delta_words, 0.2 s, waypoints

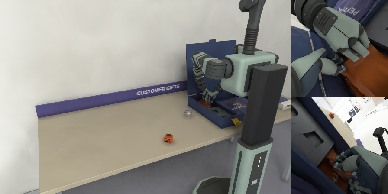R 515 757 1616, -19 98 -8, -90 -21 -37, 0, tips 11 32 105, 18 44 105, 5 46 106, -11 44 102. L 488 757 1688, -18 98 -9, -90 -20 -39, 0, tips 14 -33 104, 20 -45 106, 4 -46 105, -11 -42 102. Base. Camera 813, 0 40 92, 100 1 0

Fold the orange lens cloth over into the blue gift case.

R left 2 up 2 tipaway 0 open 18t502491499i500511499m498510498r500509500 L right 0 tipaway 0 open 19t499510500i497489499m499491500r500488500 B501500500
